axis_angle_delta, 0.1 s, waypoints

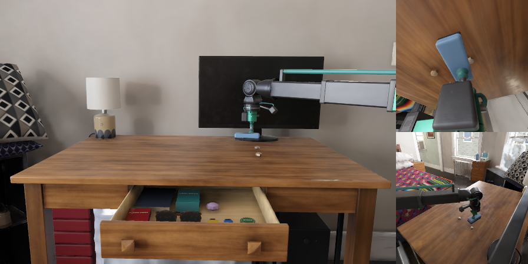R 518 699 166, 0 0 -100, 99 -11 0, 0. Camera -784 695 395, 97 17 -17, 18 -98 1

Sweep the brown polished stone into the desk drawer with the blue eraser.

position: 5.1 -5.2 -0.5; rotation: -0.12 -0.16 -0.98 3.2
